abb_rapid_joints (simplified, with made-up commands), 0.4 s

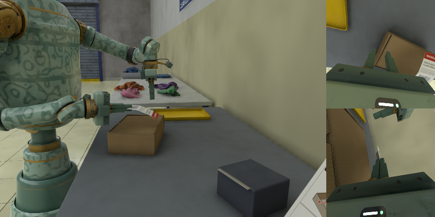R joints -21 1 -12 125 65 -30 -141, 394 -68 156, 83 56 -8, 8 1 100, 0. L joints 68 33 -70 107 110 -123 121, 445 136 162, 4 0 -100, 19 -98 1, 28. Torso joints 369. Base. Camera 637 -905 353, -13 96 -23, 99 14 0
T_ROB_R: MoveAbsJ [-21.3,1.3,-12.5,125.0,64.7,-30.3,-140.9], v10, fine, tool0;
T_ROB_R: g_MoveTo 0.3;
T_ROB_L: MoveAbsJ [68.1,33.0,-70.1,106.5,110.1,-123.3,121.2], v10, fine, tool0;
T_ROB_L: g_MoveTo 27.6;
Set_torso [369.0];
Set_base [0.0,0.0,0.0];

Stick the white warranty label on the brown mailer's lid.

T_ROB_R: MoveAbsJ [-21.1,1.3,-12.4,124.9,64.8,-30.4,-140.8], v80, fine, tool0;
T_ROB_R: g_MoveTo 0.2;
T_ROB_L: MoveAbsJ [68.1,32.8,-70.0,106.2,110.0,-123.3,121.0], v50, fine, tool0;
Set_base [-14.4,41.5,-3.0];
